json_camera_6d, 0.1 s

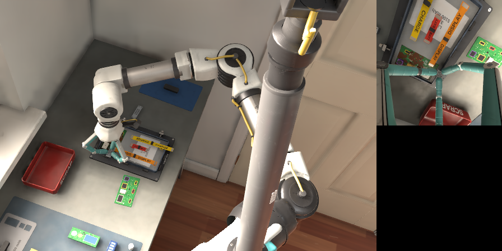R -250 96 1403, -12 55 83, -31 77 -55, 14, tips 0 -12 167, 12 6 168, -12 7 168. Camera 2037, 11 -55 -83
{"arm": {"position": [-0.250, 0.096, 1.403], "rotation": [0.943, 0.323, -0.077, -0.310, 0.773, -0.554], "gripper": 0.014, "thumb": [0.000, -0.012, 0.167], "index": [0.012, 0.006, 0.168], "middle": [-0.012, 0.007, 0.168]}}

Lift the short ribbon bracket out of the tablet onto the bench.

{"arm": {"position": [-0.266, 0.133, 1.379], "rotation": [0.943, 0.323, -0.078, -0.310, 0.772, -0.554], "gripper": 0.000, "thumb": [0.000, -0.009, 0.165], "index": [0.007, 0.004, 0.165], "middle": [-0.007, 0.004, 0.165]}}
